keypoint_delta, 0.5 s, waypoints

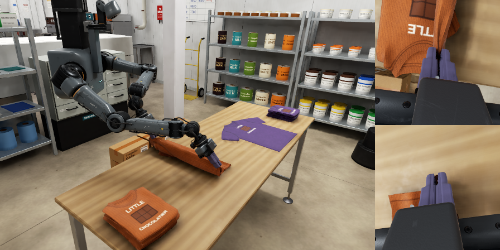R 159 652 1031, 60 76 -26, -59 19 -78, 4. L -176 641 1301, 49 83 -25, -60 12 -79, 7. Base. Camera 730, 1 40 92, 100 -2 0

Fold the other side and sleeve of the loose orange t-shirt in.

R485525478503500506509500513 L482534469496505508502502514 B500500500
